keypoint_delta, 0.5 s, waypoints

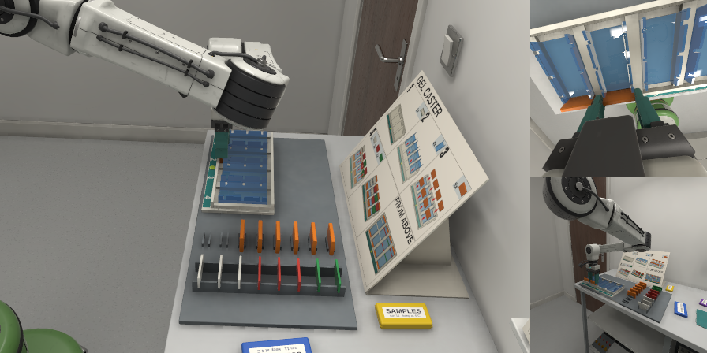R -71 647 1062, -1 100 0, 0 0 -100, 55. Base. Camera 707, 3 57 82, 100 -5 0

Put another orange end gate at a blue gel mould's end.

R500500500500501516500501485
